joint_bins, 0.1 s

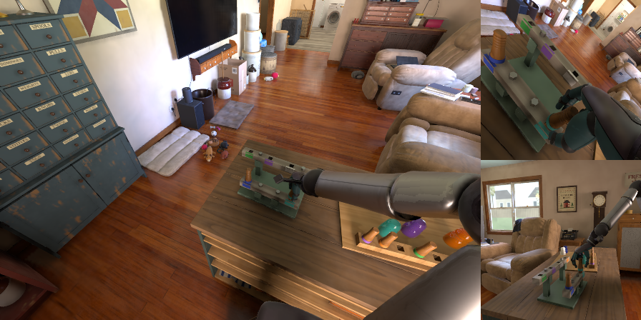R joints 12 27 39 115 -75 17 72, 517 182 126, 1 3 -100, 96 27 2, 42, tips 15 19 124, 24 75 125, 7 76 125, -10 40 60, -22 40 55. Torso joints 624. Base. Camera 17 188 735, 66 30 -69, 41 -91 0

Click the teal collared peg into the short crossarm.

128 128 128 128 128 128 128 107 128 128 128 128 128 128 128 128 128 128 128 128 128 128 128 128 128 128 128
